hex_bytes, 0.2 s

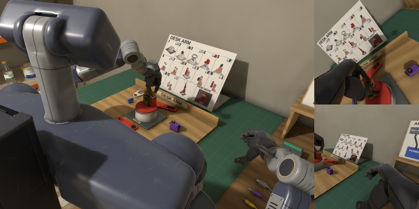R 279 507 536, -35 80 49, 44 -33 84, 68, tips 15 5 124, 24 89 125, 6 88 125, -10 40 66, -22 39 59. L -3 513 885, -2 100 0, -66 -1 -75, 4, tips 16 -34 124, 15 -63 125, 7 -43 68, -10 -40 60, -21 -40 55. Base. Camera 657, 2 55 84, 100 -3 0

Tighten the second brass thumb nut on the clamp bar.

8058008018008008004A48008008008008008008008008008008008008008008007FB8068018067EFCF8FFF8008008008008008008018027EE7FF7F67EE7F57FC7F3800800800
